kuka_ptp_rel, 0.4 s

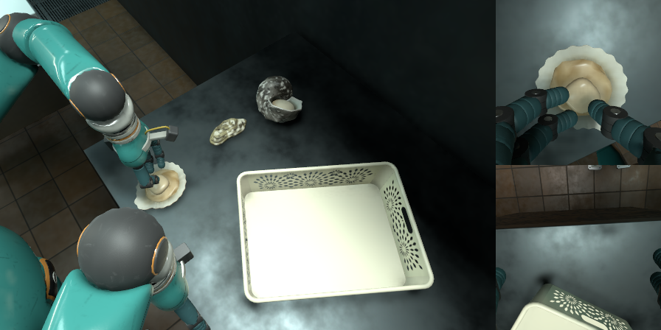R joints 36 146 25 108 -32 91 131, 370 -237 1044, 0 0 -100, 0 100 0, 126, tips 0 -75 146, 12 74 147, -12 74 147. L joints 141 48 -69 100 -69 99 -36, 451 1 972, 7 -5 -100, -54 -84 0, 12, tips 0 17 146, 12 -16 147, -12 -8 147. Torso joints 299. Camera 411 -362 1563, 30 38 -88, 79 -62 0

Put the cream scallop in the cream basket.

L: GRIP(0.0)
L: SET_thumb({thumb_x 0.0, thumb_y -5.9, thumb_z 0.0})
L: SET_index({index_x 0.0, index_y 5.6, index_z 0.1})
